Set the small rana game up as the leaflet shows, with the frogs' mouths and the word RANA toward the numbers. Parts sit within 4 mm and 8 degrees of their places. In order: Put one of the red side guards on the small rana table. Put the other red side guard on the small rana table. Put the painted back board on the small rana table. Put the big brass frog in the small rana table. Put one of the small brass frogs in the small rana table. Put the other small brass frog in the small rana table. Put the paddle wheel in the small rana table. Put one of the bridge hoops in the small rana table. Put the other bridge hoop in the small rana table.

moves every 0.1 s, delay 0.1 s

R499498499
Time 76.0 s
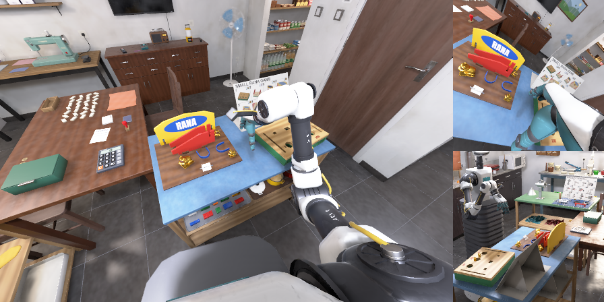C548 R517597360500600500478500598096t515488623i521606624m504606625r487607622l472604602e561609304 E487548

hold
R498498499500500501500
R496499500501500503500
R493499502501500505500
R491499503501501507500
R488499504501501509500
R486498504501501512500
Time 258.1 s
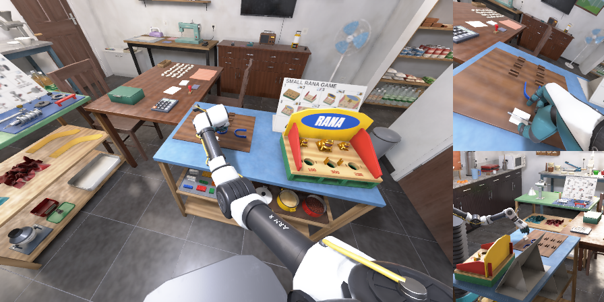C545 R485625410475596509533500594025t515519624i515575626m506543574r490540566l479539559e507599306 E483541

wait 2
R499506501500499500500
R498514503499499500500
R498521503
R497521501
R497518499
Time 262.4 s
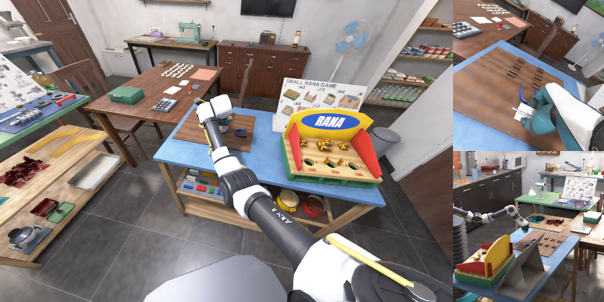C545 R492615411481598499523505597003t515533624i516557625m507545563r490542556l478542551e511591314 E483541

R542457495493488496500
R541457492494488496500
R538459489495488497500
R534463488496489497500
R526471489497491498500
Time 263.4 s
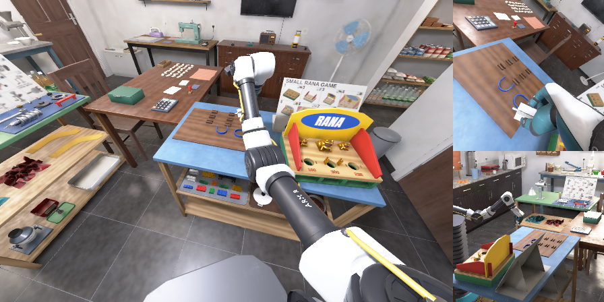C545 R518590405491598483498517599003t515533624i516557625m507545562r490543556l478542551e526581323 E483541

B500501497
B502505487
B504511472
B506517457
B507522446
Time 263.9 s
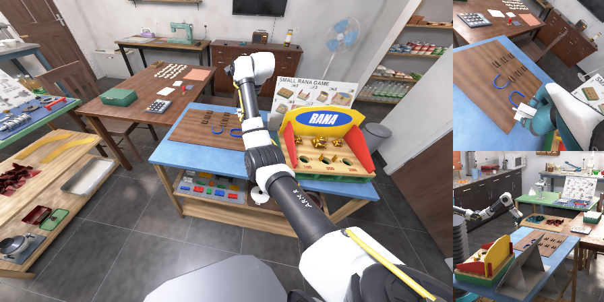C545 R518590405491598483498517599003t515533624i516557625m507545562r490543556l478542551e525581323 E483541

B509526437
B510528429
B511529424
B511529424
B511528428
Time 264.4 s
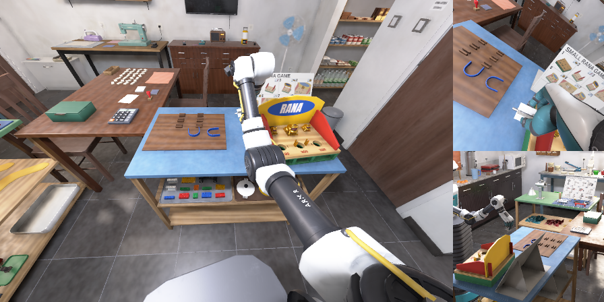C545 R518590406491598483498517599003t515533624i516557625m507545562r490543556l478542551e526581323 E483541

B510526434
B508522444
B506517456
Rt503512497r500500499 B504512470
B502506485
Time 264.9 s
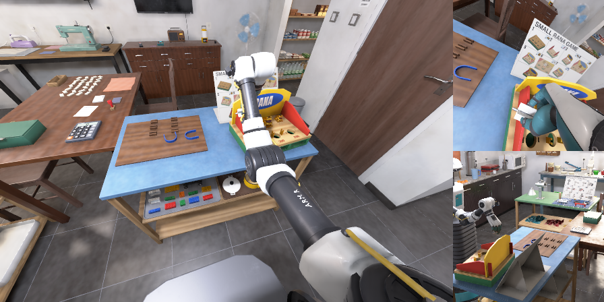C545 R519590405491598483498517599003t515533624i516557625m507545562r490543556l478542551e527581323 E483541

hold
hold
hold
hold
R506500501500498501500
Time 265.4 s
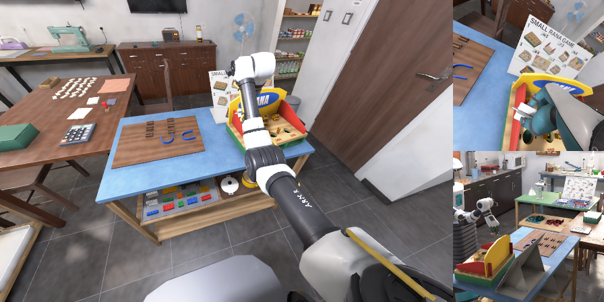C545 R518590405491598483498517599003t516533624i516557625m507545562r490543556l478542551e525581323 E483541

R517503505500496502500
R534508510500492503500t501512497
R544511513501490504500
R550514513502488506500
R551517509502488508500
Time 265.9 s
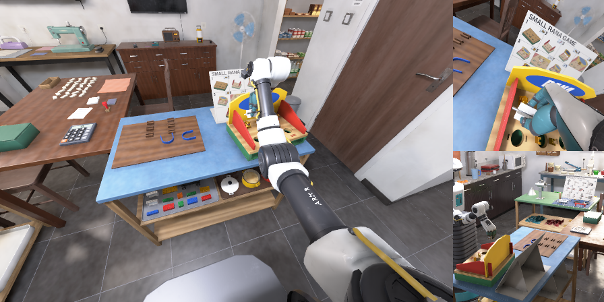C545 R534594410488598482484516597003t516533624i516557625m507545562r490543556l478542551e539579325 E483541

R552520504503488510500
R551522498504488510500
R548521493505489509500
R543518489505491508500
R532514490504494506500
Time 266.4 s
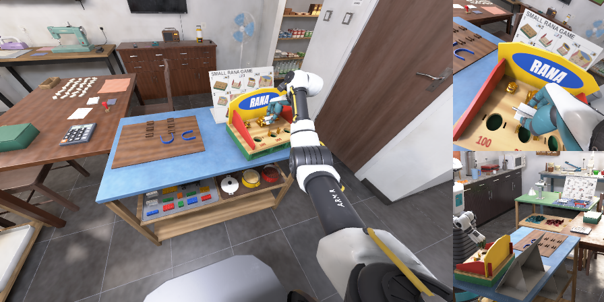C545 R557605410477596484464507593003t516533624i516557625m507545562r490543556l478542551e561580321 E483541

R520511492503496504500
R507509495
R502508497
R499505498
R499502498
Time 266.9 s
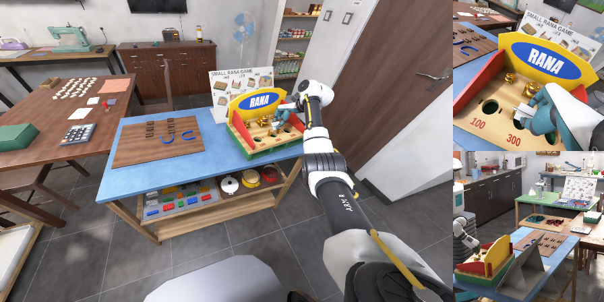C545 R562610409474595486461503592003t516533624i516557625m507545562r490543556l478542551e566582319 E483541

hold
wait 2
R499498498501499500500
R499499498503499500500
R499500498504499501500
R499500498504499501500
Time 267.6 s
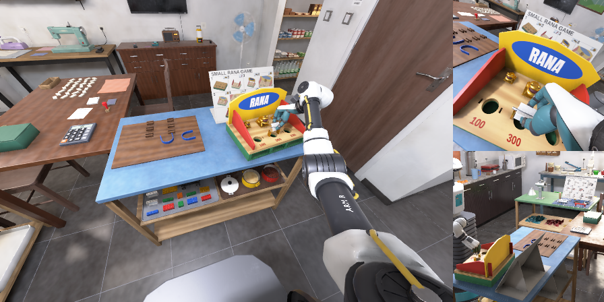C545 R562611409474596488460501592003t516533624i516557625m507545562r490543556l478542551e567584317 E483541

R500500498503499501500
R500501498503499501500
R499502498
R499503499t500512497
R499505499
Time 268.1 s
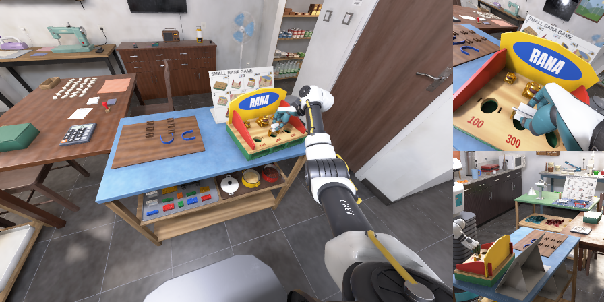C545 R562612409472596492459496591003t516533624i516557625m507545562r490543556l478542551e569586316 E483541

R499507498
R499507498
R499506498
hold
hold
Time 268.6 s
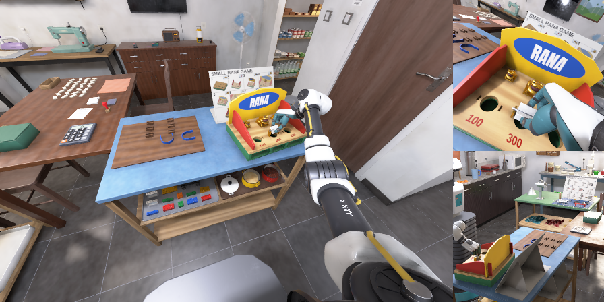C545 R562616409472596492459496591003t515533625i516557625m507545562r490543556l478542551e568587316 E483541

hold
R499502498
R499505498
R499504498500499500500
Rt501509497i502491497
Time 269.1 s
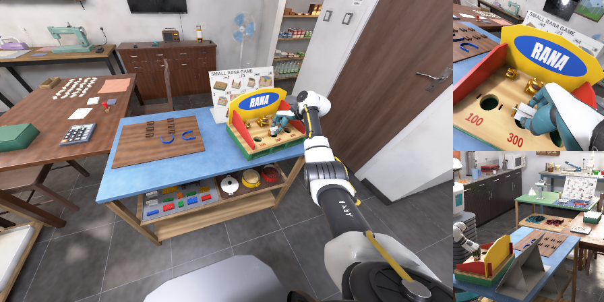C545 R562618409472596492459496591003t515533625i516557625m507545562r490543556l478542551e568587315 E483541

Rt500503499i500497499
Rt500499500i500501500
R499500498t499497500i499503500
Rt499495500i499505500
Rt499485500i499517500m500499505r500500503l500498504
Rt500485499i500519499m500499504r500499503l500499503
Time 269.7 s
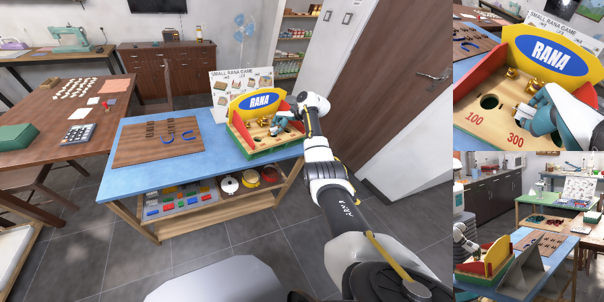C545 R562618409472596491458496591009t515528624i515561625m507545563r490543556l478542551e568587316 E483541

Rt500491500i500513500m500499508r500498507l501498506
Rt501500500i500502500m500500506r500499504
Rt500503500m500500506l500500503
R500497498t500503500i500497500m500500504r500500502l500500502
R500493499l500500502
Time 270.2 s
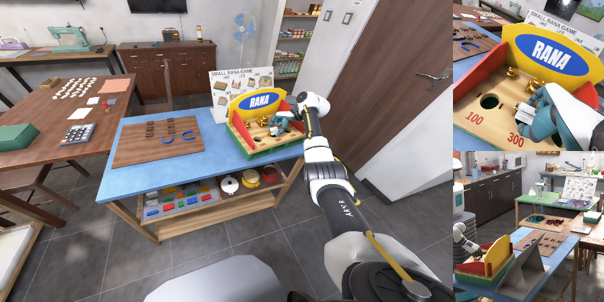C545 R562619409472596491458496591025t515519624i515574625m507544572r490541562l479540557e568587315 E483541

R501487499r500500502
R502480500r500500502
R502477499l500500501
R501478500
R501482499r500499501
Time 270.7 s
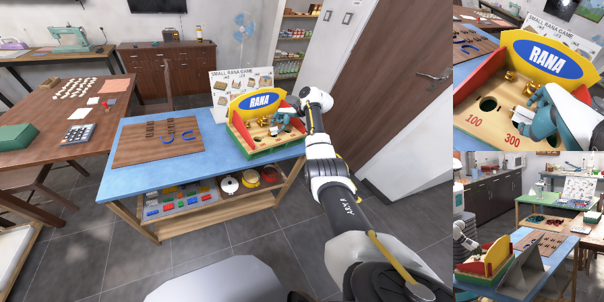C545 R563612409472596491458496591024t515520624i515574625m507543574r490541565l478539559e568584317 E483541

R500489499
hold
hold
hold
R499492498502498498500t500488500i500512500
R497486499504495496500t500477500i500523500
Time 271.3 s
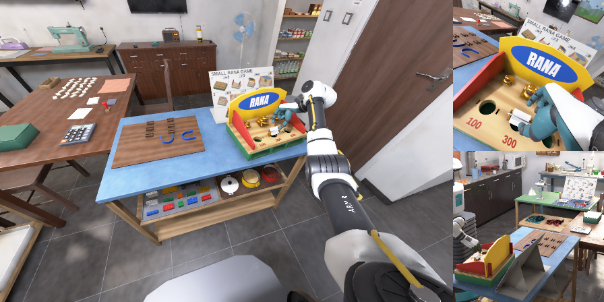C545 R563609410472596491458496591024t515520624i515574625m507543574r490540566l478539560e568583318 E483541

R487480500506490494500t500479500
R476479501507486493500
R465480501508484493500
R460482500509483494500
R458485499509483494500
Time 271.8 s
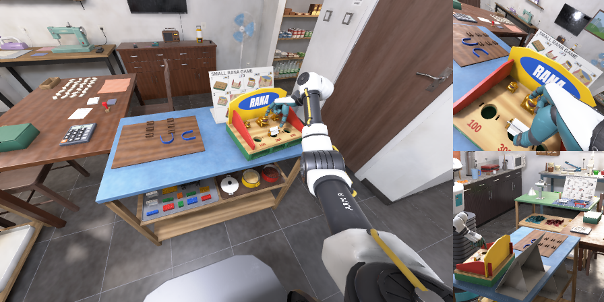C545 R554601411483599498441492580058t515497624i515596625m507543574r490540566l478539560e561581321 E483541

R458487498510483495500
R458489497510483495500
R459490495510483495500
R460490494510484494500
R462490493511484494500
